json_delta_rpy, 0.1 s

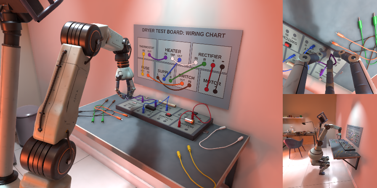R 473 148 113, -1 -16 -99, 3 99 -16, 22, tips 0 -19 146, 16 9 146, -16 9 147. Base. Camera -222 -545 505, 71 61 -36, 66 -76 1

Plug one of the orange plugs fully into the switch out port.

{"arm": {"position": {"x": -14.8, "y": 3.4, "z": -11.9}, "rotation": {"roll": -0.5, "pitch": 0.5, "yaw": 0.2}}}
